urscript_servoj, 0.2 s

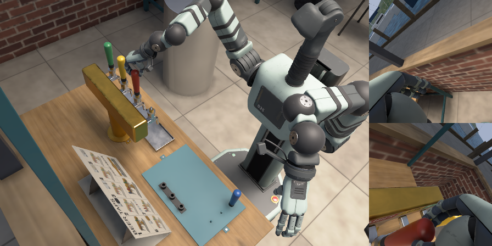R joints 163 35 23 100 77 -14 4, 469 -412 385, 0 1 -100, 53 -85 -1, 24, tips 12 21 104, 20 59 105, 5 57 105, -9 36 47. L joints 165 4 17 71 74 -47 -13, 497 302 542, 1 0 -100, -66 -75 -1, 81, tips 13 10 103, 18 -89 104, 3 -89 105, -11 -90 102. Torso joints 691. Base. Camera 862 337 1237, -39 -43 -81, -80 60 7
servoj([2.8521, 0.6022, 0.4093, 1.7463, 1.3443, -0.2438, 0.0762]) # right
rq_move(178) # right
set_thumb([0.012, 0.021, 0.104]) # right
set_index([0.020, 0.059, 0.105]) # right
set_middle([0.005, 0.057, 0.105]) # right
set_ring([-0.009, 0.036, 0.047]) # right
servoj([2.8849, 0.0785, 0.2983, 1.2345, 1.2884, -0.8210, -0.2314]) # left
rq_move(0) # left
set_thumb([0.013, 0.010, 0.103]) # left
set_index([0.018, -0.089, 0.104]) # left
set_middle([0.003, -0.089, 0.105]) # left
set_ring([-0.011, -0.090, 0.102]) # left
set_torso([0.691])
set_base([0.000, 0.000, 0.0000])

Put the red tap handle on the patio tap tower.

servoj([2.7249, 0.2970, 0.2106, 1.5948, 1.3224, -0.5236, 0.4566]) # right
rq_move(225) # right
set_thumb([0.013, 0.026, 0.103]) # right
set_index([0.020, 0.055, 0.104]) # right
set_middle([0.005, 0.056, 0.104]) # right
set_ring([-0.009, 0.035, 0.047]) # right
servoj([2.8816, 0.0726, 0.2959, 1.2265, 1.2903, -0.8266, -0.2348]) # left
set_base([0.000, 0.000, -0.0001])
